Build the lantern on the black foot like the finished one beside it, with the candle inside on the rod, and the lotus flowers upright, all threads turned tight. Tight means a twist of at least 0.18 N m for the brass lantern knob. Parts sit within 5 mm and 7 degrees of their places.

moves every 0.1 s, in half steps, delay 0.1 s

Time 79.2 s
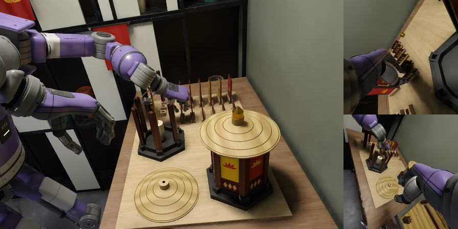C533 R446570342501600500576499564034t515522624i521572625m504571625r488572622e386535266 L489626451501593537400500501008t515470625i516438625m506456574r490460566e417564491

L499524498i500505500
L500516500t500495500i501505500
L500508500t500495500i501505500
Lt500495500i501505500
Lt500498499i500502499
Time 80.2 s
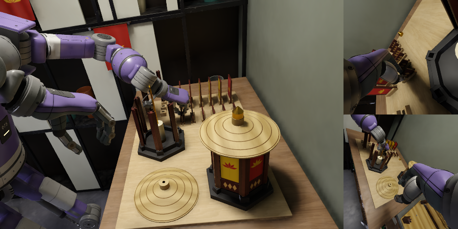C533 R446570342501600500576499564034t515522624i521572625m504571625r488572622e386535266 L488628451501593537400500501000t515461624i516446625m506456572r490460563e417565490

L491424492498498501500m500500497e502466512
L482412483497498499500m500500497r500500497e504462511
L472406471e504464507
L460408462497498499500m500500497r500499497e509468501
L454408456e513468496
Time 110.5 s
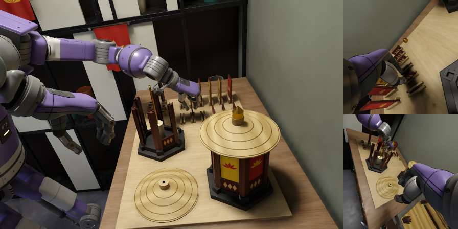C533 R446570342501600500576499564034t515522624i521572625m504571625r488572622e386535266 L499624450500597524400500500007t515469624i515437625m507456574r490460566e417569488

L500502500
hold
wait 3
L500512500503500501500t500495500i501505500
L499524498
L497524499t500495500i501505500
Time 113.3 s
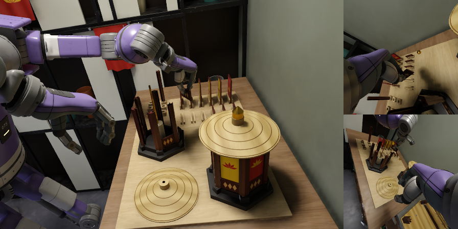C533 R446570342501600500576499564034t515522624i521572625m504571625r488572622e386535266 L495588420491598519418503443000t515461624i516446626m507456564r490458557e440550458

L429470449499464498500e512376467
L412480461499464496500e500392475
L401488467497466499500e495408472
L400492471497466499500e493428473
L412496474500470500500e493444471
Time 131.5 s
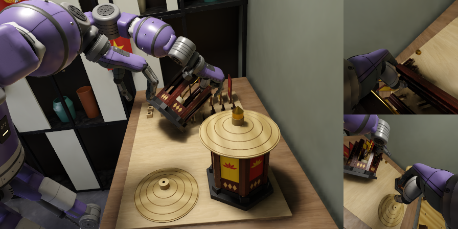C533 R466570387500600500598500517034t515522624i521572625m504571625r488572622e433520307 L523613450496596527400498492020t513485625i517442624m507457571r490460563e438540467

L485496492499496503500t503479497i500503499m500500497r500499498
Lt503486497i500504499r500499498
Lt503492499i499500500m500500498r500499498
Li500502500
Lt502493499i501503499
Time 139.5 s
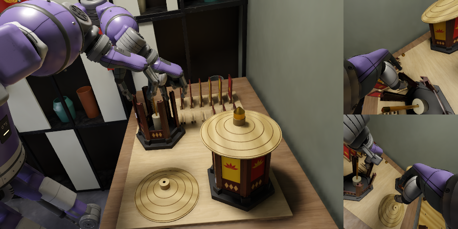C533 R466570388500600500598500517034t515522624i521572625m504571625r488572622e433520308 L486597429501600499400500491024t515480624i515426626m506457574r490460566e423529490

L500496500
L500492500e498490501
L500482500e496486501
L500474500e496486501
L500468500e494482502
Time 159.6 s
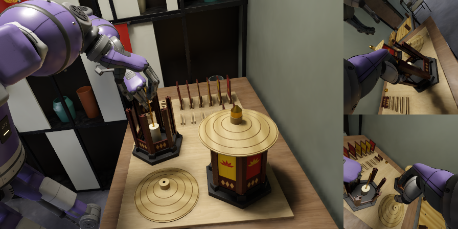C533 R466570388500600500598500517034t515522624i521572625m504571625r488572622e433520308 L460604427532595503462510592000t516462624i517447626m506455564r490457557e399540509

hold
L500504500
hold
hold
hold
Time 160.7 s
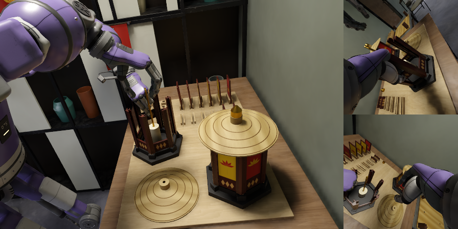C533 R469568387500600500599500510034t515522624i521572625m504571625r488572622e433519309 L460609427532595503462510592000t515463624i516445626m506455564r490457557e400542508

R546476500500534500500 L500476500t501503500i500497500
R550476499500536500500 L500452500t500507500i499492499m500500502r500501503
R547476497500536500500 L500430500t500505500m500501506r500501505
R544480498499534498500 L501418502502496499500t499503500m500501504r500501505
R537484498499528498500 L503418503502492499500i500498500m500503505r500501505
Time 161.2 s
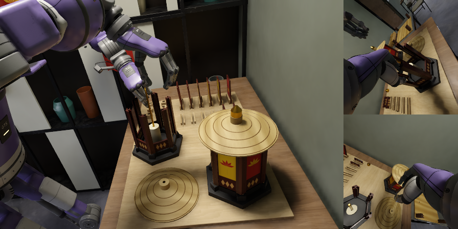C533 R482562387500600500597500476034t515522624i521572625m504571625r488572622e436515320 L460595427532594504461509592008t515469624i515437625m506456568r490458561e397537509

R527490500500520500500 L514434512502482499500m500501504r500501504
R516496499500512500500 L527458525502474499500m500500505r500501504
L540488540503466501500r500501502e505488496
R502500499 L551510553504462501500
L556520557504462499500
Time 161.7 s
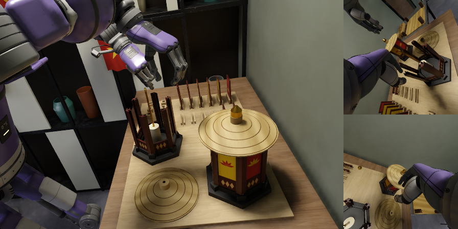C533 R486560387500600500594500466034t515522624i521572625m504571625r488572622e437515324 L467586434530594512443508582008t515470624i516437625m506457574r490460566e397534509

L560526561504460499500
L562526562504460501500
L560526561504462501500
L561526560504460501500
L560526561504460501500
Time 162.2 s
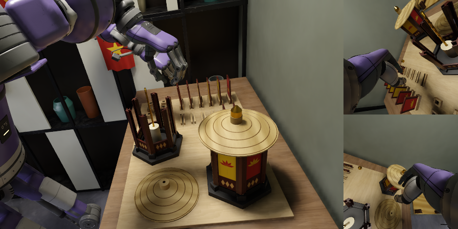C533 R486560387500600500594500466034t515522624i521572625m504571625r488572622e437515324 L482593450523594525418505556008t515470624i516437625m506456574r490460566e401535507

L560524561504462501500e534500481
L562526562504462501500e537502478
L561526560504462501500e538504475
L560526561505462503500e543506469
L556526557503462503500e544508467
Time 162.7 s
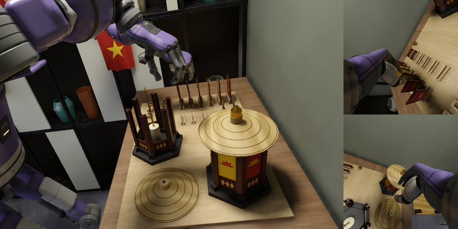C533 R486560387500600500594500466034t515522624i521572625m504571625r488572622e437515324 L498599467511593534403502525008t515470624i516437625m506456574r490460566e410536502

L553528554503464501500e543510465
L540528540503474501500e531516473
L528522527502484499500e523512480
L513520513502492499500
L504508505
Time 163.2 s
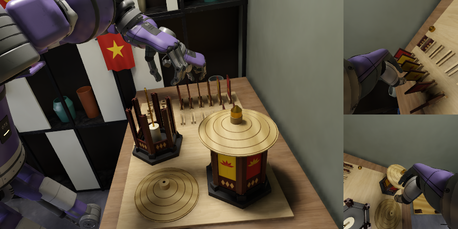C533 R487560387500600500594500466034t515522624i521572625m504571625r488572622e437515324 L509606478500593537400500500008t515470624i516437625m506456574r490460566e420540494

hold
hold
hold
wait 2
L499512496t500495500i500505500
L498522494499500503500
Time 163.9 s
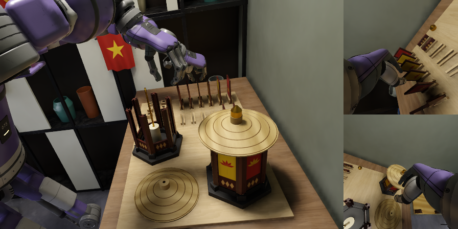C533 R486560387500600500594500466034t515522624i521572625m504571625r488572622e437515324 L508607478500593538400500500008t515469624i516437625m506456574r490460566e420540494

L499524496t500495500i500505500
L502516499t500495500i501505500
L500508500t500496500i501505500
Lt500496500i501506500
Lt500498500i500504500
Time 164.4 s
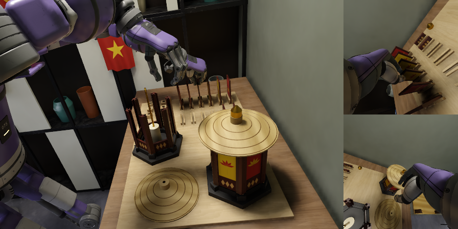C533 R486560387500600500594500466034t515522624i521572625m504571625r488572622e437515324 L508611477499593537400499500000t515463625i516444626m506456574r490460566e421542493

L500502500t501495498i501505498
Lt501492497i501508496m500500497r500500497
L500500500
L500494500t500490497i501510497m500500497r500500497
L500484500m500500497r500500497
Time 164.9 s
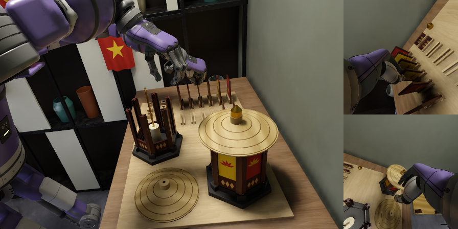C533 R486560387500600500594500466034t515522624i521572625m504571625r488572622e437515324 L508611477499593537400499500000t515461624i516445625m506456571r490460563e421542493

L500466500499502498500t501491498m500500497
L500448500499506498500m500500497r500500497
L498426501498516501500
L496414499498526501500m500500497r500499497e475462521
L488416489497534499500e466464526
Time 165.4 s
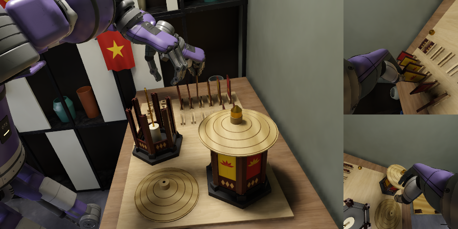C533 R486560387500600500594500466034t515522624i521572625m504571625r488572622e437515324 L508596477504593536401500511000t515461625i516446626m507456567r490460559e416536497

L476422476497538499500e462470527
L457438457497540499500m500499498r500499499
L444448443497540499500
L437462434496540501500
L434464431496540501500
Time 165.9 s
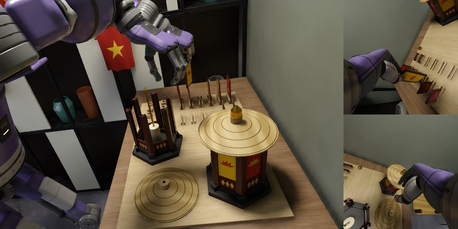C533 R486560387500600500594500466034t515522624i521572625m504571625r488572622e437514324 L498581467516593532409502542000t515461625i516446626m507455564r490458557e408531503

L433464429496540501500
L431464430496538501500
L433464429496538501500
L433466429496540501500
Re502500499 L433466429497540503500e487486504
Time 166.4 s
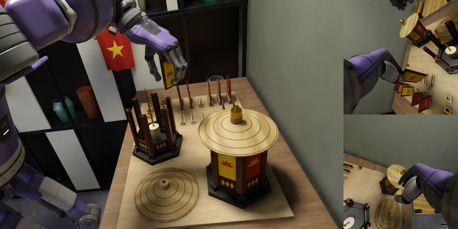C533 R486560387500600500594500466034t515522624i521572625m504571625r488572622e437514324 L481572448526594522430503571000t515461625i516446626m507455564r490458557e399530507

L433464429497540503500
L436468432497538503500
L440476437497536503500
L455484452497528503500
L471496467499518503500
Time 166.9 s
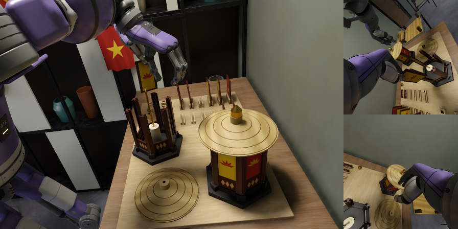C533 R486560387500600500594500466034t515522624i521572625m504571625r488572622e437515324 L464564431531595510458504590000t515461625i516446626m507455564r490458557e397528508

L484506484498510501500
L494508496
hold
hold
hold
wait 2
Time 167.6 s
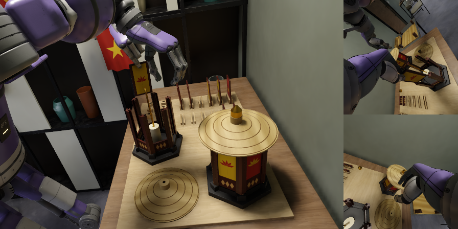C533 R486560387500600500594500466034t515522624i521572625m504571625r488572622e437515324 L461564428531595507463505593000t515461625i516446626m507455564r490458557e398528508

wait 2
L497502499500498500500
L496504499500496500500
L496506501
L498506501
L503508501
L504510501
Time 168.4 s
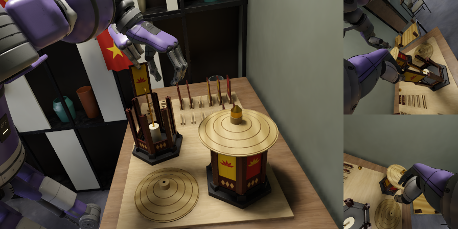C533 R486560387500600500594500466034t515522624i521572625m504571625r488572622e437515324 L461566428531595507462505592000t515461625i516446626m507455564r490458557e397528508

L503510501
L500508500
L500506500
L500502500
hold
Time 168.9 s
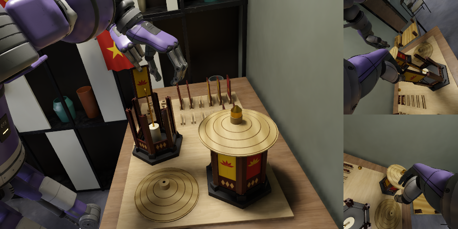C533 R486560387500600500594500466034t515522624i521572625m504571625r488572622e437515324 L461568428531595508462505592000t515461625i516446626m507455564r490458557e397529508

hold
hold
L497506499501500497500
L495514497503498495500
L492530496506498494500
L492546496506500492500e499506503
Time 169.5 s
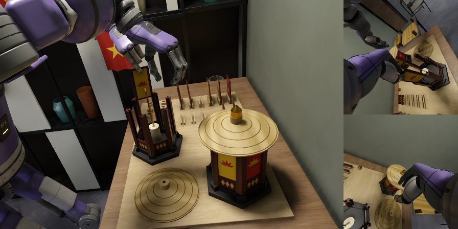C533 R486560387500600500594500466034t515522624i521572625m504571625r488572622e437515324 L461569428532594509461505592000t515461625i516446626m507455564r490458557e397529508

L494566496
L497578499501500497500
L498578501
L500574500
L500552500
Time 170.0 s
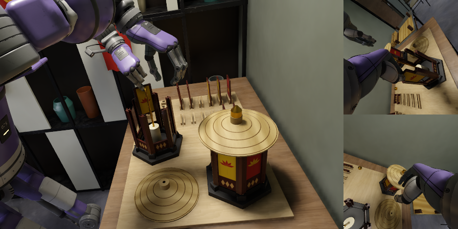C533 R486560387500600500594500466034t515522624i521572625m504571625r488572622e437515324 L460586427536593511461504592000t515461625i516446626m507455564r490458557e398534509

L500532500
L500512500
hold
hold
Lt501494498i501507498
Lt500498499i500503499
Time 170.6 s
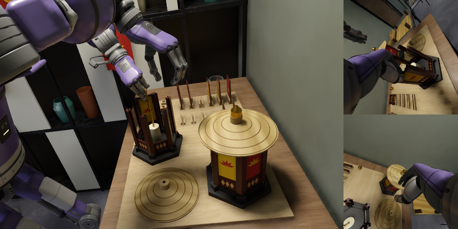C533 R486560387500600500594500466034t515522624i521572625m504571625r488572622e437515324 L460594427536593511461504592000t515461625i516446626m507455564r490458557e399537508

Lt500501500i500499500
Lt500501500i500499500
Lt500502500i500498500
Lt500502500i499498500
Lt500505500i499494500m500500502r500500501
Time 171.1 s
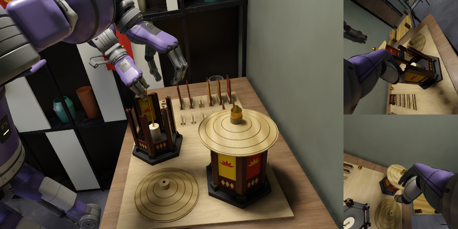C533 R486560387500600500594500466034t515522624i521572625m504571625r488572622e437515324 L460594427536593511461504592000t514463625i516444626m507455564r490458557e399537508

Lt500506500i499493500m500502504r500501505
Lt501505500i500494499m500501503
Li500497499m500502505r500501506
Lm500502504r500501504
Lm500501504r500501503
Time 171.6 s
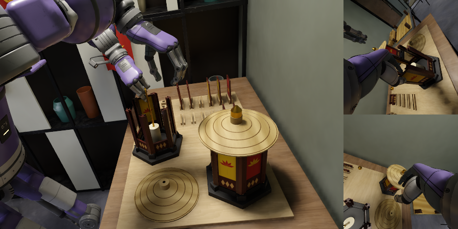C533 R486560387500600500594500466034t515522624i521572625m504571625r488572622e437515324 L460594427536593511461504592007t515469625i516437625m507457569r490459563e399537508

Lr500500502
Lm500499502
Lr500500501
L500492500
L500480500500498500500m499499501
L501464504500490500500m499499501
L505456509500482500500i500501500
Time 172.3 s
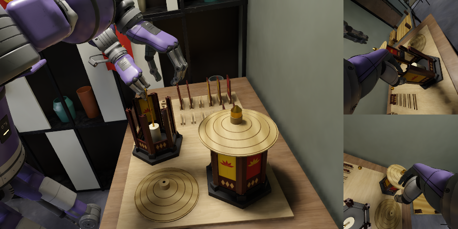C533 R486560387500600500594500466034t515522624i521572625m504571625r488572622e437515324 L460592427536593512461504592008t515469625i516437625m507457573r490460566e398537508

L514462523500476500500
L522476537501468502500m500500501e494486502
L529492551503464501500
L534502558502464499500
L535508562500464500500
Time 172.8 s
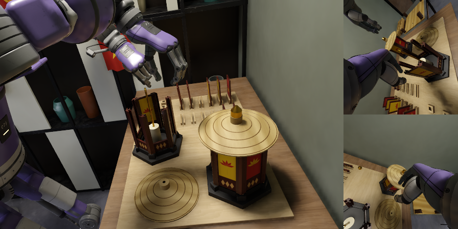C533 R486560387500600500594500466034t515522624i521572625m504571625r488572622e437515324 L465584437531593521438502578007t515469625i516437625m506457574r490460566e396534509

L535508564501462502500
L535512564503462501500
L534516560502462499500
L534524558502462499500
L533530557503464501500
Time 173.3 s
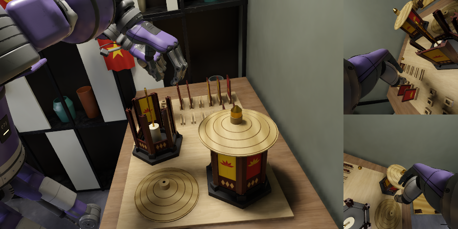C533 R486560387500600500594500466034t515522624i521572625m504571625r488572622e437515324 L473587452522593530417502555007t515469625i516437625m506457574r490460566e396536510

L531538555501464502500e517502493
Re499494503 L531540555500464500500
L531538555502462499500
L530538553502462499500
L529540551500466500500
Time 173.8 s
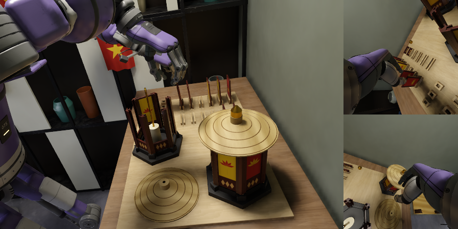C533 R486560387500600500594500466034t515522624i521572625m504571625r488572622e437514324 L482597468508593536402500521007t515469625i516437625m506457574r490460566e401538507

L528538548500470500500
L519534534501478502500
L511528522502486499500
L505518509502492499500
L501510502
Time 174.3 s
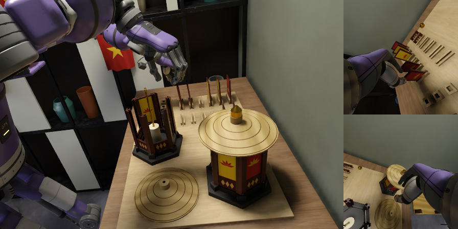C533 R487560387500600500594500466034t515522624i521572625m504571625r488572622e437514324 L487606477500593537400500501007t515469625i516437625m506457574r490460566e405540505

L500504500500500500500
hold
hold
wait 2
L501510497t500494500i500504500
L501522497
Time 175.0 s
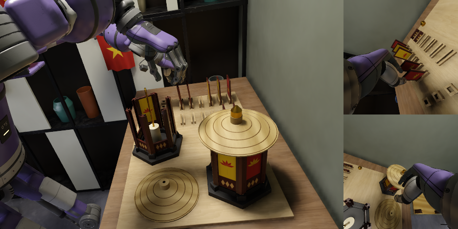C533 R486560387500600500594500466034t515522624i521572625m504571625r488572622e437514324 L487607478500593537400500500007t515469625i516437625m506457574r490460566e405541505

L499524498t500494500i500505500
L499518498499502498500t500494500i501505500
L500508500t500495500i501505500
L500504500500500500500t500494500i501505500
Lt500497499i500503499
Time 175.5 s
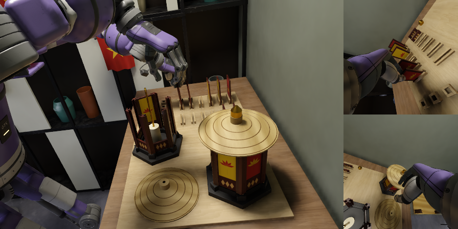C533 R486560387500600500594500466034t515522624i521572625m504571625r488572622e437514324 L487611477501593537400501500000t515462625i516443626m506457575r490460566e406543505

L500500500t501493497i501507497m500500498r500500498
L500496500t501491496i501509496m500500497r500500497
L500486500t501490497i501509497
L500470500m500500497r500500497
L497456499m500500497r500500497e493478504
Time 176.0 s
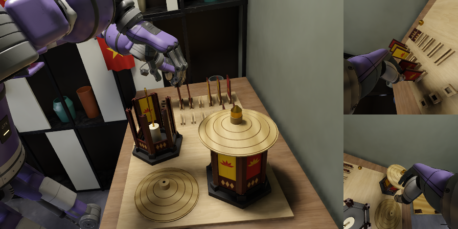C533 R487560387500600500594500466034t515522624i521572625m504571625r488572622e437514324 L487610477500593537400500500000t515460624i516445625m506457572r490460564e406542505

L492440490500502500500m500500497
L486430477499502498500m500500497r500500497
L477426461497504499500
L470424447497504499500m500500497r500499497
L463422438498504501500
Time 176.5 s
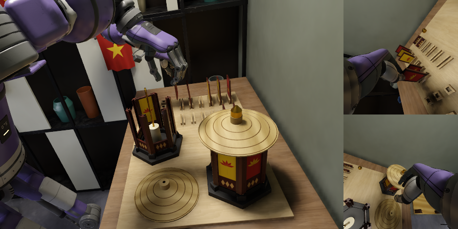C533 R486560387500600500594500466034t515522624i521572625m504571625r488572622e437514324 L484595473502593537400501502000t515460625i516445626m506456568r490460559e403537506

L462426435498504501500m500500497e508468493
L461424431497506499500r500499499e511466490
L461426433497506499500e515464487
L459430431496504501500m500499498r500499499
L458438428496504501500
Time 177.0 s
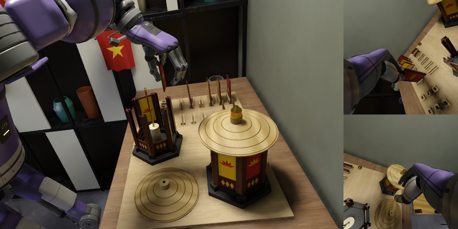C533 R486560387500600500594500466034t515522624i521572625m504571625r488572622e437514324 L474575456505594535400503507000t515460625i516445626m506456565r490458557e405529504

L453454421497504499500
L452468417497504499500
L449480414498504501500e543462457
L448486412498506501500
L449492415497506499500
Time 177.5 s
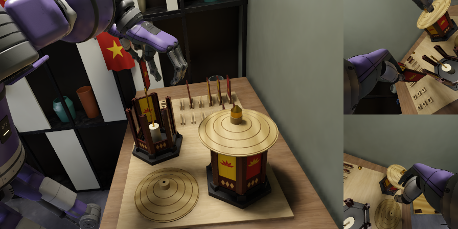C533 R486560387500600500594500466034t515522624i521572625m504571625r488572622e437514324 L460563433507594532401504511000t515460625i516445626m506455563r490458556e416518493

L454496422
L467502443498502501500
L480508464
L490510482498502501500
L498508494
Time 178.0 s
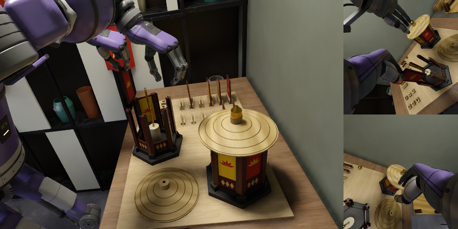C533 R486560387500600500594500466034t515522624i521572625m504571625r488572622e437514324 L451564417509595530401505513000t515460625i516445626m506455563r490458556e425515482

hold
hold
hold
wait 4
L496504501
L492508501
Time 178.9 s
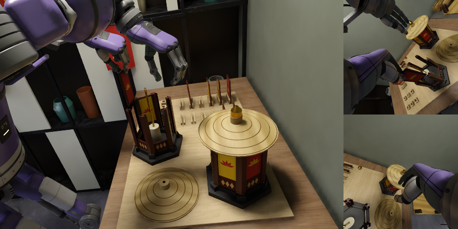C533 R486560387500600500594500466034t515522624i521572625m504571625r488572622e437514324 L451564417509595530401505514000t515460625i516445626m506455563r490458556e425515482

L494510500
L496508501
L499508503
L501508504
L501510504e497498503
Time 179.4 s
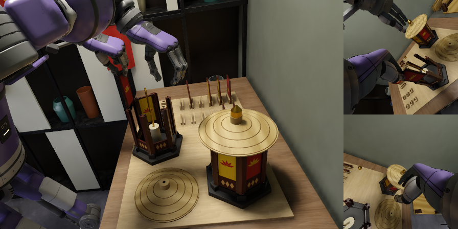C533 R486560387500600500594500466034t515522624i521572625m504571625r488572622e437514324 L450567418509595530401505514000t515460625i516445626m506455563r490458556e425517482

L501510502
hold
hold
hold
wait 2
L501504496503500501500
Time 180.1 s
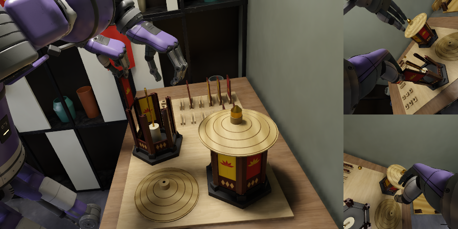C533 R486560387500600500594500466034t515522624i521572625m504571625r488572622e437514324 L450568418509595530401505514000t515460625i516445626m506455563r490458556e425516482

L502512493505500503500
L503530491508500504500
L505546490509500503500
L504566492
L501580496
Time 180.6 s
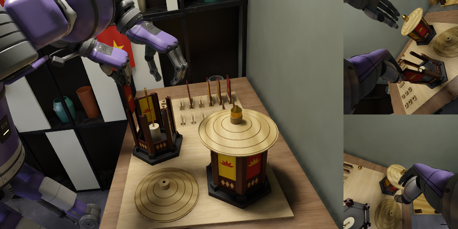C533 R486560387500600500594500466034t515522624i521572625m504571625r488572622e437514324 L451578416506593536401501514000t515460625i516445626m506455563r490458556e430521477

L500582500e517544486
L498574501
L498552501
L500528500
hold
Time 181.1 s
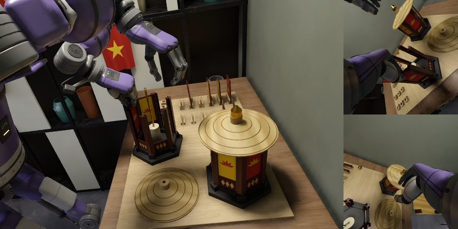C533 R486560387500600500594500466034t515522624i521572625m504571625r488572622e437514324 L450593416506593536401501514000t515460625i516445626m506455563r490458556e433529475

hold
L500500500
hold
Lt501494498i501507498
Lt500498499i500502499
Lt500501500i500499500
Lt500501500
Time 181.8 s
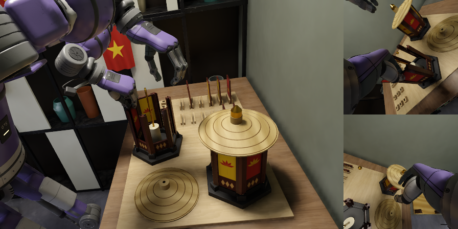C533 R486560387500600500594500466034t515522624i521572625m504571625r488572622e437514324 L450594416507593536401502514000t515461625i516444626m506455563r490458556e433530475

Lt500502500i500498500
Lt500502500i499498500
Lt500507500i499494500m500500502r500501501
Lt500507500i499494500m500499504r500501505
Lm500501507r500502506
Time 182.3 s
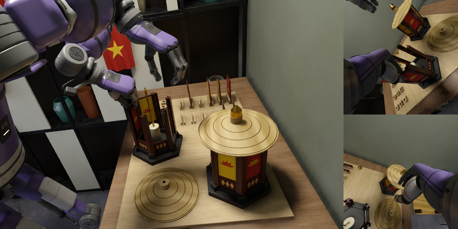C533 R486560387500600500594500466034t515522624i521572625m504571625r488572622e437514324 L450594416507593536401502514001t515464625i516441626m506455564r490458557e433530475

Li500498500m500501504r500502506
Lm500503505r500501505
Lm500501504
hold
hold
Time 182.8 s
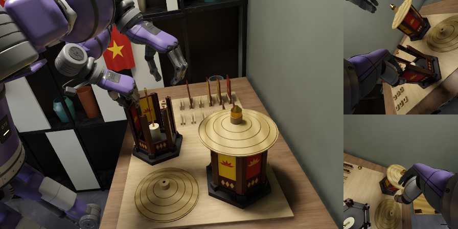C533 R486560387500600500594500466034t515522624i521572625m504571625r488572622e437514324 L450594416507593536401502514007t515469625i515437626m506457572r490460565e433530475

L500498500m500499502r500500501
L501490502
L504478507500502500500
L512464525496508501500
L521454546490516503500
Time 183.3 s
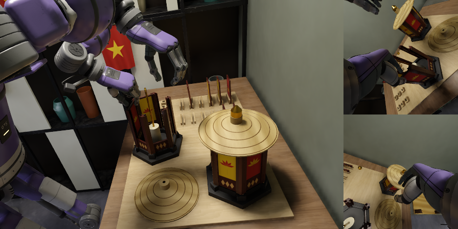C533 R487560387500600500594500466034t515522624i521572625m504571625r488572622e437514324 L451591417507593535401501516008t515470625i515437626m506456574r490460566e432529476

L531450570485524505500
L540452586481528506500e372502623
L551452586479532507500
L563452578480532509500
L577454563480532509500
